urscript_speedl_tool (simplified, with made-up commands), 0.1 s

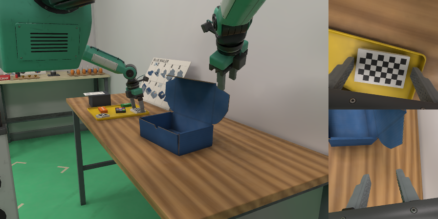R 186 121 824, 12 79 60, 70 -49 51, 44. L -142 371 1473, 17 98 11, 52 1 -85, 96. Base. Camera 392, 0 25 97, 100 0 0

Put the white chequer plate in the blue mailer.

right: speedl(in_tool([0.000, 0.000, 0.000, 0.00, 0.00, 0.00]), a=5)
right: rq_move(154)
left: speedl(in_tool([0.000, 0.000, 0.000, 0.00, 0.00, 0.00]), a=5)
left: rq_move(75)
set_base([0.000, 0.000, 0.00])
